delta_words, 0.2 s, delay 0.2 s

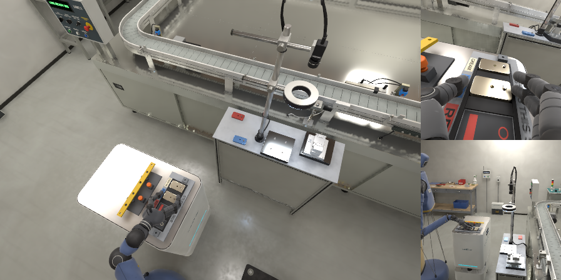R -295 1121 315, 38 45 81, 92 -13 -36, 84, tips 0 -54 177, 15 52 178, -15 53 178. Base. Camera 1111, -6 86 50, 100 7 0

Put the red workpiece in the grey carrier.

R right 4 up 34 away 6 tipaway 0 open 1t500499500i500501500m500498500 B500500500
